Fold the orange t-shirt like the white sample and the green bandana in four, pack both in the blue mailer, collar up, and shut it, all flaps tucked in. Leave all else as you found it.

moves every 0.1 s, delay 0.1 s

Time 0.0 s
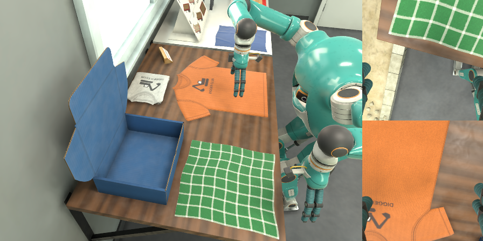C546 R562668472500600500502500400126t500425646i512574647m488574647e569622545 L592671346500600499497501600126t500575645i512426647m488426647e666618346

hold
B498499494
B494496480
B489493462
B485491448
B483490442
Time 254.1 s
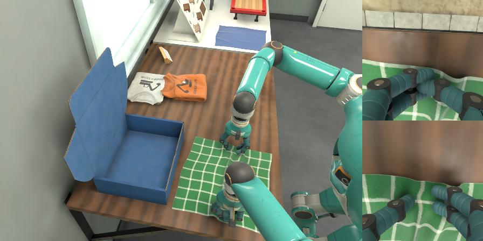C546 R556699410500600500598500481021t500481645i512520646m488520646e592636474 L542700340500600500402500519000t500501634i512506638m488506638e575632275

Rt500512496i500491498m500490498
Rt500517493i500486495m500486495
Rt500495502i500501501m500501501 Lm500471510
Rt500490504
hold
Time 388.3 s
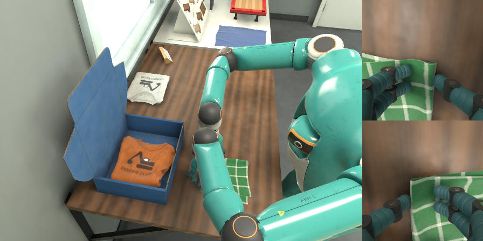C546 R531699396508600499598492482026t500478645i512521646m488521646e549640468 L526699368508600499402508518025t500521644i512479646m488479646e536627298

R497501501499500498500t500528485i500477490m500477490 L497501500499500497500t500473485i500523490m500523490
R497500501499500498500t500519490i500482493m500483493 L497500500t500481490i500517493m500518493
R497501501500500497500t500515492i500485494m500485494 L497501500500500498500t500483491m500517493
R497501500500500497500t500516491i500484493m500484493 L497501500500500497500t500483491i500517493
R497501501499500497500t500518490i500483492m500483492 L497501500499500496500t500482489i500518492m500519491
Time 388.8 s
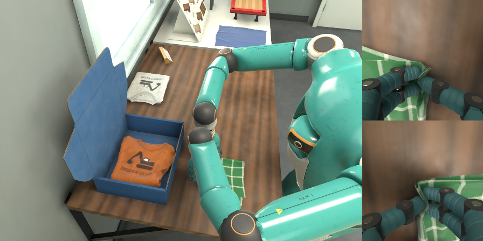C546 R530700396513599498598487482000t500495639i512508643m488507643e549640467 L525700369512599498402512518000t500505639i512491643m488490644e535628299

R498501501499500497500 L497502500499500497500t500481489
R498501501500500497500t500519489i500482491m500482491 L498502500499500497500i500519491m500520491
R498501501500500497500t500520488i500481491m500481491 L498501500t500481489
L498502500500500499500t500480488m500521490
Ri500480491 L499502499500500499500i500520491
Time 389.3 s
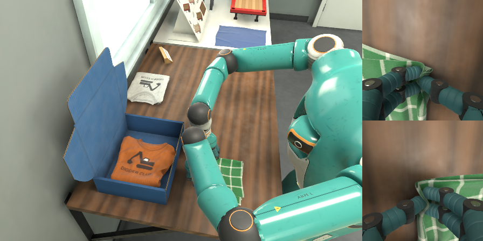C546 R529700396518598497597482483000t500495640i512508644m488507644e548641466 L524700369518598497403518518000t500504640i512492644m488491644e535628301

Ri500480490m500480490 L500502499i500520490
Rt500521487
Ri500480490 Lt500479487m500522489
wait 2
R500500500 L500501499i500521489
R500499500 L500499499
R500496500 L500497499
R500493500 L500494499
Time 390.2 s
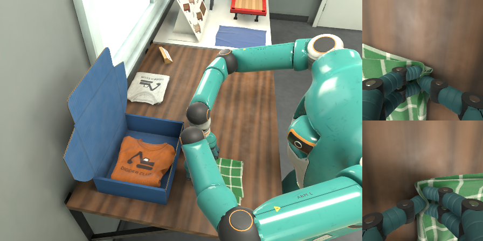C546 R529699396519598497597481483000t500495641i512508644m488507644e548641466 L524700369519598497403519518000t500504641i512492644m488491645e535628301

R499491500i500479489m500480489 L499491499500500501500
R499489500500500501500 L499489499m500520489
R500486500 L499487499
R500484500 L499484499500500501500
R499483500501500501500 L499482499500500502500
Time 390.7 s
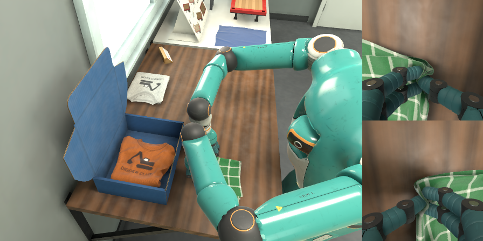C546 R529694396518598497597482483000t500495641i512508644m488507644e548638466 L524695369518598497403518518000t500503640i512493644m488493644e534626301

R498482499501500503500 L498481499500500502500
R496481499501500503500 L496481498500500503500
R494481499500500503500 L494481498500500503500
R493481499500500503500 L493481499501500503500
R492481499501500503500 L491482499501500503500
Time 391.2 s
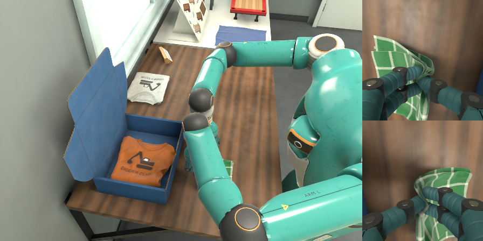C546 R527684396513599498598487482000t500495641i512507644m488507644e546632466 L522684368513599498402514518000t500503640i512493644m488493644e534620299

R490482499501500503500 L490483498500500503500
R490484499501500503500 L490484498500500503500
R489486499501500504500 L489485499501500504500
R488487499501500504500 L488486499501500504500
R487487500500500504500 L487488499500500504500
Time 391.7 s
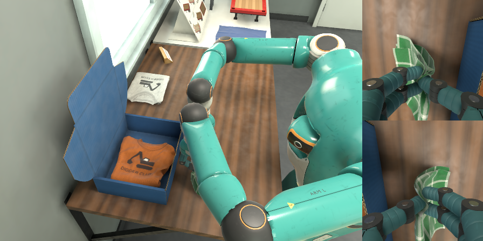C546 R521674395506600499598494482000t500495641i512507644m488507644e544625464 L516674368506600499402506518000t500503640i512493644m488493644e535614298

R485487500500500504500 L485488499500500504500t500479487
R483488500501500504500 L483488500501500504500
R482489500501500504500 L482489500501500504500
R482491501501500504500 L481490500501500504500i500521489
R481492501501500504500 L481491501500500504500
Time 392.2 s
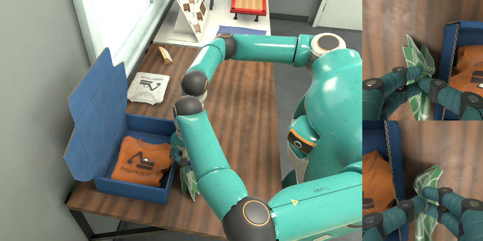C546 R513668395500600500598500482000t500495641i512507644m488506644e543621462 L508669367500600500402500518000t500503641i512492644m488493644e535611298

R481494501501500504500 L481494501500500504500
R482496502501500504500 L482497501501500504500
R482499502500500504500e499494498 L482500501501500504500
R482501502500500504500 L482501502501500504500e499497505
R482504502501500504500 L482504502501500504500
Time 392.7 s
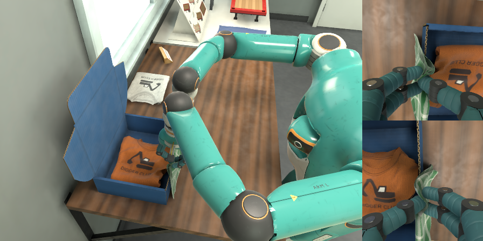C546 R503665395493600501598507482000t500495641i512507644m488506644e542618459 L498666368493600502402493518000t500503641i512492644m488493644e534610301

R482506502501500504500 L482505502500500504500
R482508502500500503500 L482508502500500503500
R481508503500500503500 L481507502501500503500
R482509503501500504500 L482508502501500503500
R482509503501500504500 L482509503501500504500
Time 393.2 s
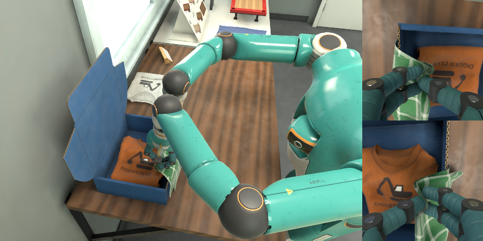C546 R493668397487599502598513482000t500495641i512507644m488506644e542618456 L488669369487599503402487518000t500503641i512492644m488493644e533611304

R483509503500500503500 L482510503500500504500
R483509503500500503500 L483510503500500504500
R483509503501500504500 L483509503501500503500
R483509503 L483509503501500503500
R484510503500500503500 L483509503500500503500
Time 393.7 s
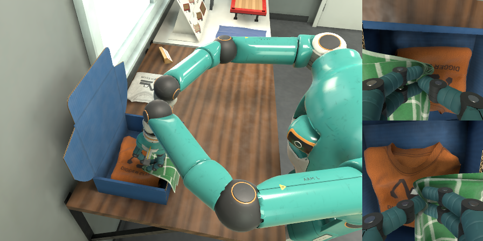C546 R482674398480598504596520483000t500495641i512507644m488506644e541621452 L477674371481598504403480517000t500503640i512492644m488493644e532615309

R484510503500500503500 L484510503500500503500
R484511503501500503500 L484510503501500503500
R484510503501500503500 L484511503
R484510503500500503500 L484511503500500502500m500520489
R483510503500500503500 L484511503500500503500
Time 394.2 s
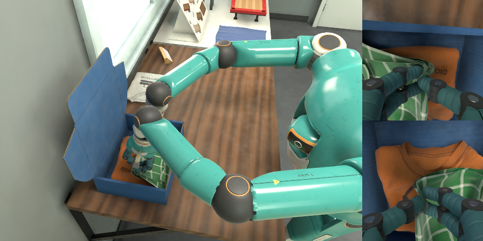C546 R473679400476597505595524483000t500495641i512507644m488506644e541623448 L468680372477597505404476517000t500503640i512492644m488493644e531618316

R483510503 L484510503501500503500
R483509503501500503500 L484510503501500503500
R483508503 L483509503500500503500
R484509503500500503500 L483508503500500503500
R484508503500500503500 L484507503
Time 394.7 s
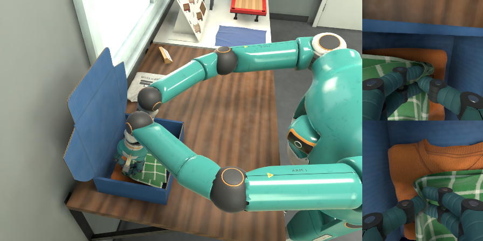C546 R465684402473596505595528483000t500495641i512507644m488506644e541625443 L460685374473596505406472517000t500503640i512492644m488493644e531621321

R485507503 L485507503500500502500
R487505502500500502500 L487505503500500502500
R489504501 L489504502500500502500
R491504502501500502500 L491504502500500502500
R493503501 L493503502
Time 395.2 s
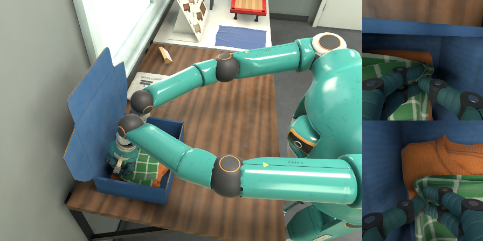C546 R457688403469595505593531483000t500495641i512507644m488506644e541626433 L452688375470595506406469517000t500503640i512492644m488493644e532624332

R495502501 L495502501
R496501500500500501500 L496501500500500501500
hold
hold
hold
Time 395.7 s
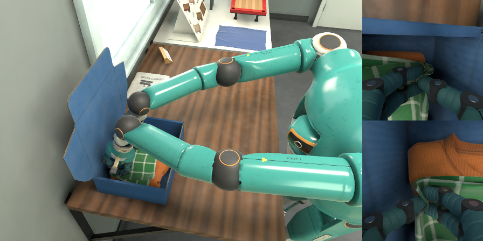C546 R455689403468595506593533483000t500495641i512507644m488506644e542626429 L450689376468595506407468517000t500503640i512492644m488493644e532624335

hold
Rt500520489i500481491m500482491 Lt500481488i500519490m500519490
Rt500517491i500484493m500485493 Lt500486492i500515493m500514493
Rt500515492i500485493m500486493 Lt500489495i500513495m500512495
Rt500510495i500490495m500490495 Lt500494498i500509497m500508497
R501501500t500498501i500500499m500501500 L501500500t500505502i500499500m500498500
R502501500t500489504i500508502m500509502 L502501500t500513504i500493501m500492501
R503501500t500488504i500508502m500509502 L503502500m500492501
R503501500t500485503i500511502m500512501 L503501499t500514503i500490501m500489501
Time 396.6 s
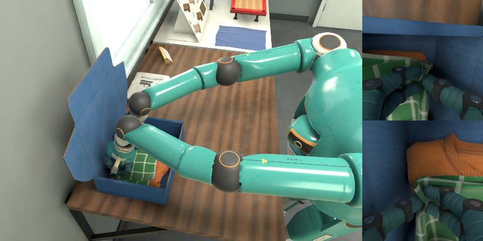C546 R455689403468594506593533483004t500489644i512511646m488511646e542626431 L450689376468595506407468517005t500511644i512489646m488489645e532624334

R503501500t500492501i500506500m500507500 L503500499t500508501m500493501
R502501499t500496500 Lt500504500
R501500499i500502500 Lt500502500
R500496500 L500496500m500499500
R500491500t500498500i500503500m500503500 L500491500t500503500i500497500m500497500
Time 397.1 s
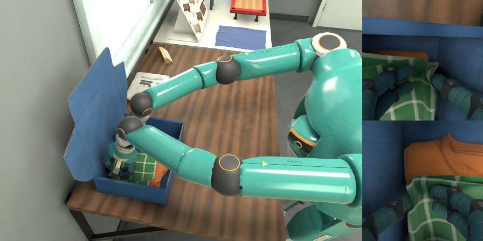C546 R456689403468594506593533483023t500479645i512519646m488519646e542627433 L451690375468595506407468517023t500521645i512481646m488481647e532625331

R501484500 L501484500t500502500
R502479500t500496500i500504500m500504500 L502480500t500503500i500496500m500496500
R503478500500500502500 L503478499501500503500
R504479501501500505500t500496500i500504500m500503500 L504479499502500505500t500504500i500497500m500496500
R507481503501500507500e499490530 L506480497502500506500t500503500
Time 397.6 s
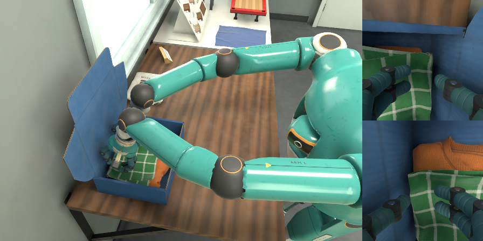C546 R458678403464593507592536483032t500475645i512524646m488524646e541622441 L452679375464593507408464517031t500525645i512476647m488476647e531619324

R509481505501500507500t500497500i500503500m500503500e500489531 L507480497501500507500t500504500i500496500m500497500
R511481508501500506500 L509481496501500507500i500497500m500498500
R512483509501500506500t500497500i500503500m500504500 L510483495501500506500t500503500i500496500m500497500
R514483512501500507500i500503500 L511483494502500506500m500497500
R516484513501500506500t500496500i500504500m500504500 L513484494502500506500t500503500i500497500m500496500
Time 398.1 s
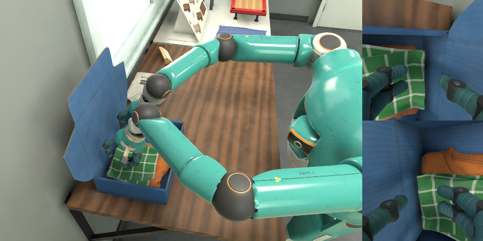C546 R463668408452587509586549484040t500471646i512528646m488528646e542618457 L457668373452588509414452516040t500529646i512472647m488472647e531613310

R518485515501500506500 L514485493501500507500
R519485516501500507500t500496500i500504500m500503500 L515485492501500507500t500504500i500497500m500496500
R520487517501500506500 L516487491502500506500i500497500
R520489517501500506500m500502500 L515489491502500506500i500497500
R517493514501500504500m500502500 L512492493501500504500
